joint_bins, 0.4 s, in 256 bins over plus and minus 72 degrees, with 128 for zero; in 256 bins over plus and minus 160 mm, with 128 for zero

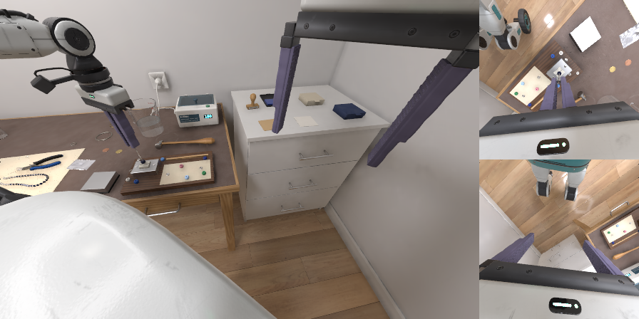R joints 134 2 -96 75 -46 97 -106, 369 51 309, 0 0 -100, 0 100 0, 128. L joints 35 120 -37 108 113 -84 6, 281 541 147, 0 0 -100, -13 99 0, 11. Torso joints 227. Camera 138 45 451, 60 40 -69, 55 -83 0

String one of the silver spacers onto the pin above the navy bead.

128 128 128 128 128 128 128 255 128 125 117 132 122 139 130 16 128
